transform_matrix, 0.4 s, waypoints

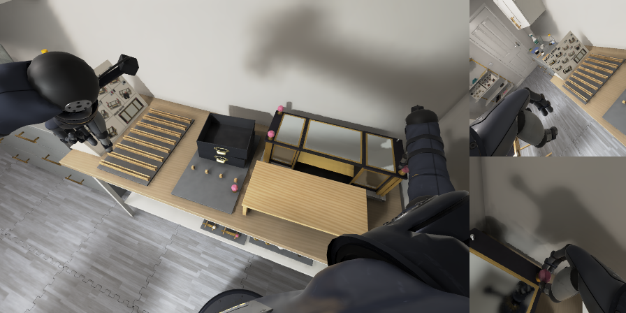R 246 -777 205, 8 6 -99, -74 -66 -10, 20, tips 14 29 124, 24 65 125, 6 64 125, -10 41 57, -22 41 52. L 530 101 475, 0 1 -100, -87 -50 0, 29, tips 15 -25 124, 24 -68 125, 7 -69 125, -10 -40 66, -21 -39 60. Base. Head -25 52. Camera 118 -32 827, 56 -26 -79, -43 -90 0
right matrix: 0.664 -0.743 0.083 0.246 -0.747 -0.661 0.064 -0.777 0.008 -0.105 -0.994 0.205; gripper: 0.020; thumb: 0.014 0.029 0.124; index: 0.024 0.065 0.125; middle: 0.006 0.064 0.125; ring: -0.010 0.041 0.057; little: -0.022 0.041 0.052
left matrix: 0.501 -0.865 -0.003 0.530 -0.865 -0.501 0.005 0.101 -0.006 0.000 -1.000 0.475; gripper: 0.029; thumb: 0.015 -0.025 0.124; index: 0.024 -0.068 0.125; middle: 0.007 -0.069 0.125; ring: -0.010 -0.040 0.066; little: -0.021 -0.039 0.060
base: 0.000 0.000 0.000
head: -0.443 0.907

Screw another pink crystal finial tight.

right matrix: 0.277 -0.956 0.101 0.247 -0.961 -0.276 0.027 -0.777 0.002 -0.104 -0.995 0.205; gripper: 0.005; thumb: 0.018 0.049 0.117; index: 0.022 0.055 0.122; middle: 0.005 0.054 0.121; ring: -0.010 0.043 0.055; little: -0.021 0.042 0.051
left matrix: 0.501 -0.865 -0.004 0.530 -0.865 -0.501 0.005 0.101 -0.006 0.001 -1.000 0.475; index: 0.023 -0.068 0.125; middle: 0.006 -0.068 0.125; ring: -0.010 -0.040 0.065
